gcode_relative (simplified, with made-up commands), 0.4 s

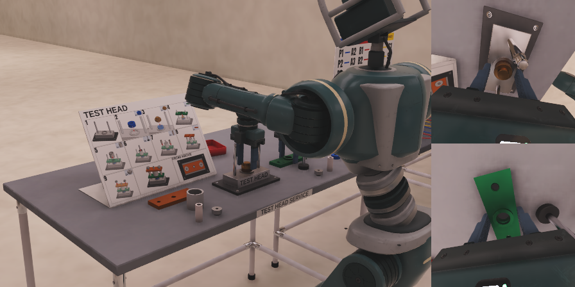R 500 -261 14, 0 0 -100, -100 0 0, 54. L 456 6 68, 0 0 -100, -100 0 0, 50. Base. Camera -645 1149 628, 71 -64 -30, -67 -74 0

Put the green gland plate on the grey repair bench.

T1 G91 G1 X0.1 Y-0.2 Z-0.9 A0.1 B0.1 C0.0 S69.5
T2 G91 G1 X-0.4 Y0.4 Z-0.7 A0.0 B0.0 C0.0 S10.1
